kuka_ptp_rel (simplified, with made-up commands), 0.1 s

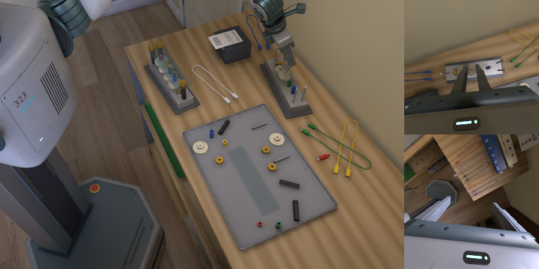R joints 22 131 -9 117 132 -87 15, 332 -501 1228, 0 0 -100, 0 -100 0, 128. L joints 106 65 -121 97 -109 61 69, 666 538 921, 37 20 -91, 49 -87 0, 25. Torso joints 697. Base. Camera 644 -458 1789, -17 57 -80, 97 26 -2

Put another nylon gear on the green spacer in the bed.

L: PTP_REL {A1 -0.48, A2 -1.66, A3 0.63, A4 1.61, A5 -0.72, A6 1.16, A7 3.25}
L: GRIP(31.5)
